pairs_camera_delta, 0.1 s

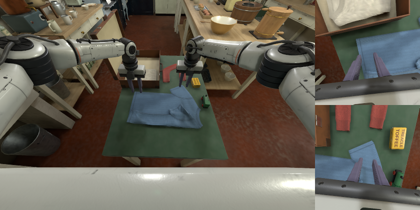R 169 -132 681, 1 49 87, 100 6 -5, 32. L -128 -91 651, 0 58 81, 100 7 -5, 40. Base. Head 0 55. Camera 562, 0 -57 -82

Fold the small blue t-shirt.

R: position x=+0 y=+0 z=+0 rotation rx=+0.1 ry=+0.0 rz=+0.0 | L: position x=+0 y=+0 z=+0 rotation rx=+0.1 ry=-0.1 rz=+0.0 | base forward=+6 left=+0 turn_left=+0.0
